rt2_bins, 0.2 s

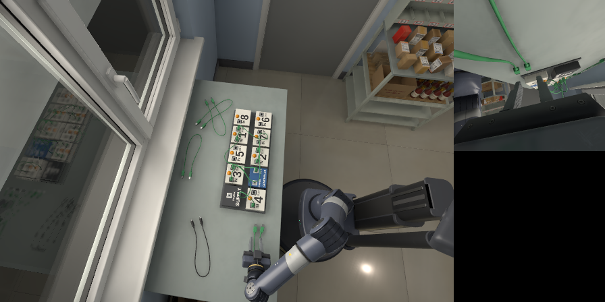R 437 220 844, 1 -80 -59, 100 0 2, 32. Base. Camera 559 245 1935, 5 -38 -93, -99 -13 -1

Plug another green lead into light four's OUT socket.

0 129 125 114 125 132 130 181 128 128 128
